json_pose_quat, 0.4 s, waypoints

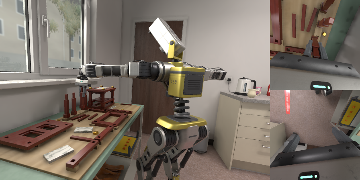R 300 -340 245, 0 0 -100, 20 98 0, 110. L 449 539 164, -13 11 -99, 62 79 0, 19. Base. Camera -620 567 357, 90 -41 -13, -40 -91 5
{"right": {"position": [0.300, -0.340, 0.245], "rotation": [0.001, -0.100, -0.995, 0.001], "gripper": 0.110}, "left": {"position": [0.449, 0.539, 0.164], "rotation": [0.081, -0.325, -0.942, -0.029], "gripper": 0.019}, "base": [0.000, 0.000, 0.000]}

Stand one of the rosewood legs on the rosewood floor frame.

{"left": {"position": [0.377, 0.396, 0.188], "rotation": [0.082, -0.325, -0.942, -0.028], "gripper": 0.000}}
